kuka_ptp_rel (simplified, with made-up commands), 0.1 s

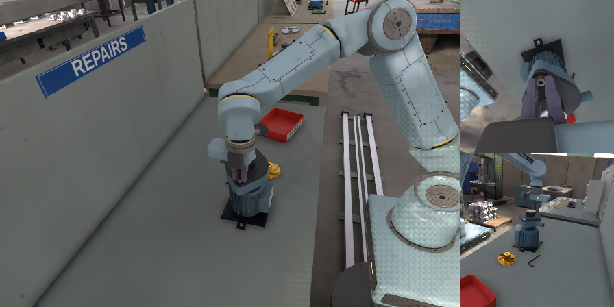R joints 17 30 48 97 -45 76 -67, 535 138 185, 0 1 -100, 99 -11 0, 11. Torso joints 414. Camera 388 629 648, 26 -75 -61, -96 -29 -6

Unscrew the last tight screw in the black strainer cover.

PTP_REL {A1 1.46, A2 0.71, A3 2.23, A4 0.13, A5 -1.47, A6 0.52, A7 -11.07}
GRIP(7.8)
